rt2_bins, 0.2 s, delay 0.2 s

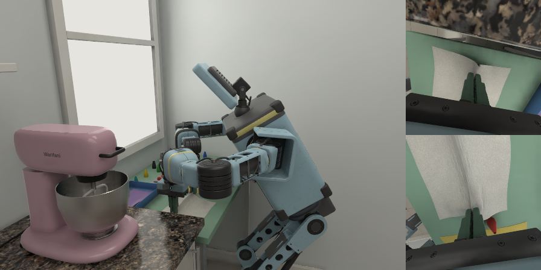R 355 74 54, 0 0 -100, 94 -35 0, 3. L 425 252 54, 0 -1 -100, 93 -36 0, 2. Base. Camera 292 1292 609, 1 -97 -24, -100 0 -3

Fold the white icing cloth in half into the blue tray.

0 128 128 145 127 129 128 242 128 128 145 128 128 128 255 128 128 128
